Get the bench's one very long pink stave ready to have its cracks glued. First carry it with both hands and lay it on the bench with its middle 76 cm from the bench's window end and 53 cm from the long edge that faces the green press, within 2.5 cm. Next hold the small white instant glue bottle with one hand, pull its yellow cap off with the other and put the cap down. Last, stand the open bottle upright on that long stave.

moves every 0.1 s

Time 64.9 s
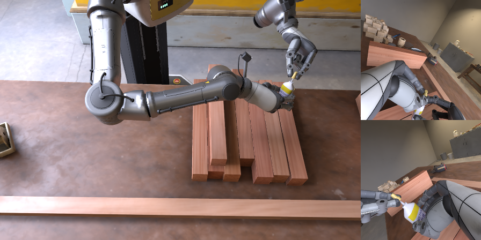C556 R584681397571550549557500418028t515527634i526570636m506571635r489547560e449657371 L589665404468549419405486530000t516462634i518440636m507452568r489453561e622655528

Rt504543481 L503481504i501512496e504484501
Rt504543481 L502487503t502489497
Rt504543481
Rt504543481i497479492
Rt504543481
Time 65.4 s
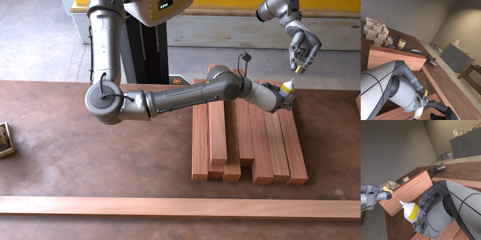C556 R584681397571550549557500418028t515527633i525570636m506571635r489547560e449657371 L590660405468549419405486529000t516462634i517440636m507452568r489453561e623650529

Rt504543481 L502499501i502511496
Rt504543481 L512499501502501498500
R498498499t504543481 L525499501504502496500
R491498493500503499500t504543481 L538499501506503494500
R483497485501506498500t504543482 L546500502507504492500e505477514
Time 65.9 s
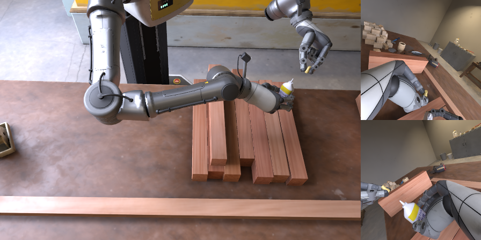C556 R583681395573549548556499417028t515527633i525570635m506571635r489547560e448658371 L601660405468555423406490531000t516462634i518440636m507452568r489453561e625645533

R475497476501508497500t503542482 L549504502507504492500e504478512
R469496469501510496500t503542482 L549509501507503492500e503482510
R465496465501512496500t503542482 L545520501507503492500
R463496463502513496500t503542482 L538530501506503493500
R463496463502513496500t503542482 L527541501504502495500
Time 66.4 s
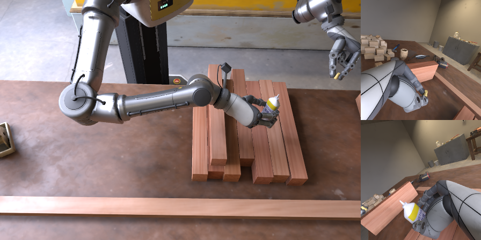C556 R567679378583543534538499408027t515527633i525570635m506571635r489547560e429661373 L625669405472568433407499537000t516462634i518440636m507452568r489453561e626639538

R464496463502513496500t503542482 L517549501503501497500
R463496463501513496500t503542482 L508553501e494532496
R463497463501513496500t503542482 L502552501e493533497
R463499463501513496500t503542482 L500552502e491537497
R464502463502512496500t503542482 L499551501e489539496
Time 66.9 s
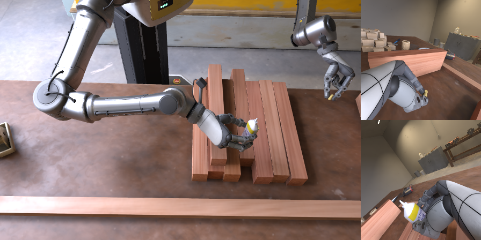C556 R547678357592537514515500401027t515527633i525570635m506571635r489547560e410662378 L630697406473571435408500539000t516462634i518440636m507452568r489453561e623655537

R465505463502512496500t503542482 L499546501e489534496
R466508464501512496500t502542482e480522518 L499541501e489530496
R466513465501511496500t502542482e485537524 L500534501e490525496
R466518465501511496500t502542482e489543527 L499527501e491521496
R467522466501510497500t502542482e494541527 L500520502e493516497
